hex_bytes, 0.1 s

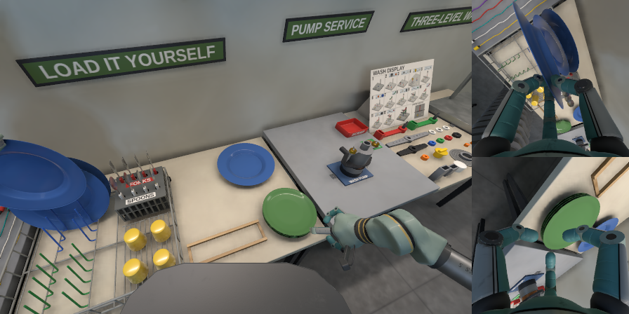R 275 617 275, -30 87 40, -50 -50 71, 43, tips 0 -29 132, 25 15 132, -25 15 133. L -561 314 339, -9 99 8, -38 -11 92, 0, tips 0 8 145, 5 -4 145, -5 -5 144. Base. Head 0 46. Camera 1474, 0 72 70, 100 0 0

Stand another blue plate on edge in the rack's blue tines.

800800800800800800B378008008008008008008008008007E880A8A28267F97CFBC3800800800800800800800800800800800800800800
